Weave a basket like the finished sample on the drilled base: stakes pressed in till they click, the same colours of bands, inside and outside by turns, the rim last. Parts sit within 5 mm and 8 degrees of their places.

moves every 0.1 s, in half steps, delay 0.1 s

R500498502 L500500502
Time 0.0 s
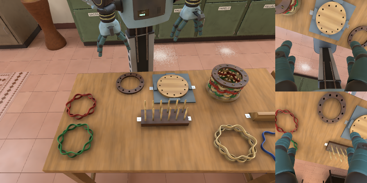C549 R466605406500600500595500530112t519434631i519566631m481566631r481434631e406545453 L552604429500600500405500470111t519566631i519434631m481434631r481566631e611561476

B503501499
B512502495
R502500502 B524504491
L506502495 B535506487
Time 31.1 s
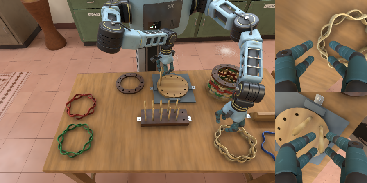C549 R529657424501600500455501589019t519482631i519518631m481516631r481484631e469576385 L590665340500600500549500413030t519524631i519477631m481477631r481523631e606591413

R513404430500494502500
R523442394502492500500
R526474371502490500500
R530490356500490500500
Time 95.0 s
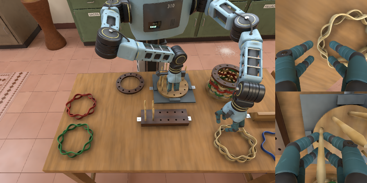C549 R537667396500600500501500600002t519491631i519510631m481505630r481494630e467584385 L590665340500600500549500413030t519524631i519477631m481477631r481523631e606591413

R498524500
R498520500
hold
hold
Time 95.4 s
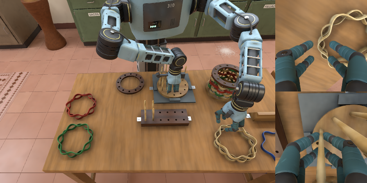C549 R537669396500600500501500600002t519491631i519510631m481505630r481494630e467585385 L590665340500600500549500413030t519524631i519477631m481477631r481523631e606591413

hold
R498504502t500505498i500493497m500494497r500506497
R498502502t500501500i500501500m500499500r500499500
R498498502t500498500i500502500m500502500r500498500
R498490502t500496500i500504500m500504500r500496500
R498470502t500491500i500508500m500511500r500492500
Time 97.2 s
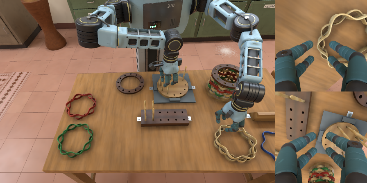C549 R526640383501600500473500596019t519483631i519518631m481517631r481483631e450573387 L590665340500600500549500413030t519524631i519477631m481477631r481523631e606591413

R438516428498452502500
R448542441498460500500
R461570454498472500500
R474602472498484500500
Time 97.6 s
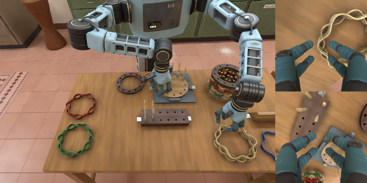C549 R516642371500600501449500586019t519483631i519518631m481517631r481483631e443576389 L590665340500600500549500413030t519524631i519477631m481477631r481523631e606591413

R486620488e507546495
R494618499
R498602502
R501576504
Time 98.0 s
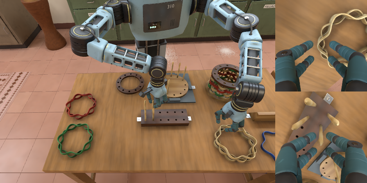C549 R513659368500600501443499582019t519483631i519518631m481517631r481483631e442583388 L590665340500600500549500413030t519524631i519477631m481477631r481523631e607591413

R501556504
R498534502
hold
hold
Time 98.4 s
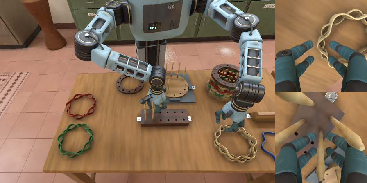C549 R513670368500600500443500582019t519483631i519518631m481517631r481483631e444588388 L590665340500600500549500413030t519524631i519477631m481477631r481523631e607592413

hold
Rt500506500i500494500m500496501r500504501
hold
R500500502t500506500i500494500m500495500r500504500
Rt500506500i500494500m500494500r500506500
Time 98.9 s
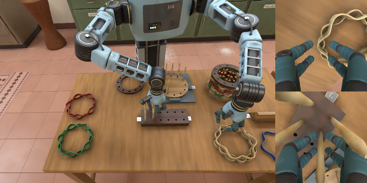C549 R513671368500600500443500582011t519487631i519514631m481515631r481485631e444588388 L590665340500600500549500413030t519524631i519477631m481477631r481523631e607592413

Rt500504500i500494500m500494500r500506500
Rt500500499i500494500m500494500
Rt500500499i500499499m500494500r500506500
Rt500505498i500495497m500497498r500503498
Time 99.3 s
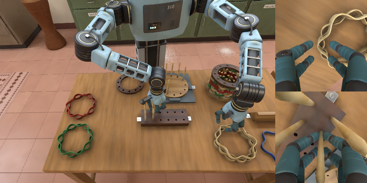C549 R513670368500600500443500582005t519489632i519510632m481508631r481492631e444588388 L590665340500600500549500413030t519524631i519477631m481477631r481523631e607592413

Rt500509497i500490495m500493496r500507496
Rt500512496i500485494m500489494r500511494
R500496502i500485493m500489494r500511494
R500478502
R500452502i500485493
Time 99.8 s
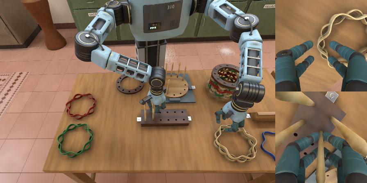C549 R513670368500600500443500582003t519490632i519509632m481506630r481494630e444588388 L590665340500600500549500413030t519524631i519477631m481477631r481523631e607592413

R498416502r500510495
R501390504
R503372507
R513368514500502500500
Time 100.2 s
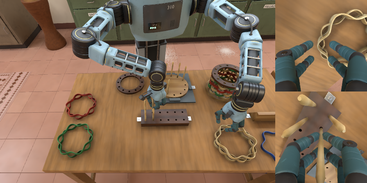C549 R513660368500600500444501583003t519491632i519510632m481506630r481494630e442584388 L590665340500600500549500413030t519524631i519477631m481477631r481523631e607592413

R529388525502514502500e518450499
R548418540502526502500e537458493
R570452556502538502500e559468487
R584478568500546500500
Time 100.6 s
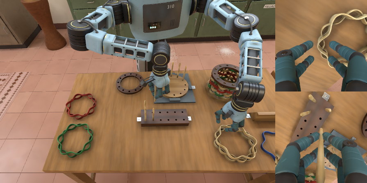C549 R517642370500600500448500586003t519491632i519510632m481506630r481494630e443576389 L590664340500600500549500413030t519524631i519477631m481477631r481523631e606591413

R591490574500550500500
R594496578500552500500
R594500578500552500500
R589508575502550498500
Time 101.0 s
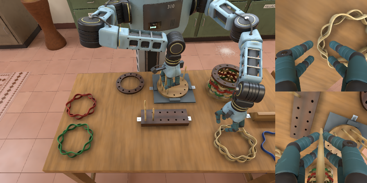C549 R532640382499600500475500597003t519491632i519510632m481506630r481494630e459572386 L590665340500600500549500413030t519524631i519477631m481477631r481523631e606591413

R577532565502544498500
R561560554502534498500
R539590535
R520606519500510498500
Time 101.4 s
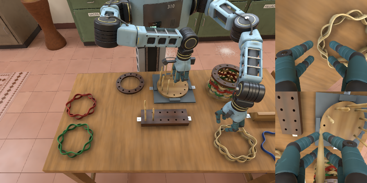C549 R544644391500600500496500600003t519491632i519510632m481506630r481494630e469574386 L590665340500600500549500413030t519524631i519477631m481477631r481523631e606591413

R508600509
R501582504
R498552502
hold
